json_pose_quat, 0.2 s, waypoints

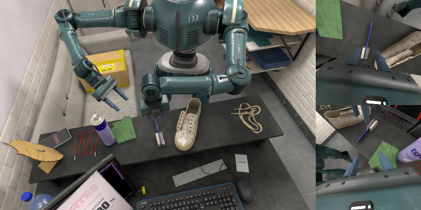R 420 -206 122, 16 66 -74, 97 -23 0, 56. L 461 -35 103, -1 0 -100, -44 90 1, 44. Base. Camera 892 139 785, -58 -21 -79, -23 97 -9
{"right": {"position": [0.420, -0.206, 0.122], "rotation": [0.224, -0.733, -0.577, -0.284], "gripper": 0.056}, "left": {"position": [0.461, -0.035, 0.103], "rotation": [0.005, 0.223, -0.975, -0.002], "gripper": 0.044}, "base": [0.000, 0.000, 0.000]}

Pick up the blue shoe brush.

{"right": {"position": [0.420, -0.205, 0.121]}, "left": {"position": [0.461, -0.035, 0.097], "rotation": [0.004, 0.217, -0.976, -0.001]}, "base": [0.000, 0.000, 0.001]}
